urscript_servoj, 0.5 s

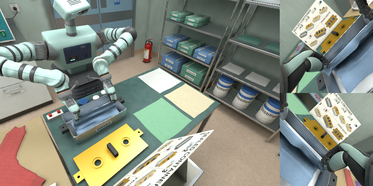R joints 113 74 -100 109 -130 65 -127, 590 -221 938, 1 -1 -100, 100 0 1, 0, tips 12 34 103, 17 43 105, 3 43 104. L joints 121 34 -98 93 93 -79 115, 576 -25 936, 1 1 -100, -100 -1 -1, 0, tips 14 -49 101, 18 -59 105, 4 -58 104. Torso joints 170. Base. Camera 1123 -320 1517, -56 52 -65, 64 76 6
servoj([1.9652, 1.2884, -1.7468, 1.8998, -2.2645, 1.1271, -2.2201]) # right
rq_move(255) # right
set_thumb([0.012, 0.034, 0.103]) # right
set_index([0.017, 0.043, 0.105]) # right
set_middle([0.003, 0.043, 0.104]) # right
servoj([2.1045, 0.5979, -1.7114, 1.6167, 1.6301, -1.3872, 2.0053]) # left
rq_move(255) # left
set_thumb([0.014, -0.049, 0.101]) # left
set_index([0.018, -0.059, 0.105]) # left
set_middle([0.004, -0.058, 0.104]) # left
set_torso([0.170])
set_base([0.000, 0.000, 0.0000])

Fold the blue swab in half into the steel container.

servoj([1.9155, 1.3196, -1.7636, 2.0115, -2.3786, 1.1263, -2.1060]) # right
set_thumb([0.015, 0.045, 0.098]) # right
set_index([0.017, 0.034, 0.101]) # right
set_middle([0.004, 0.040, 0.102]) # right
servoj([2.0864, 0.5908, -1.7450, 1.7201, 1.5678, -1.3955, 2.1358]) # left
set_thumb([0.015, -0.060, 0.095]) # left
set_index([0.017, -0.045, 0.101]) # left
set_middle([0.004, -0.057, 0.104]) # left
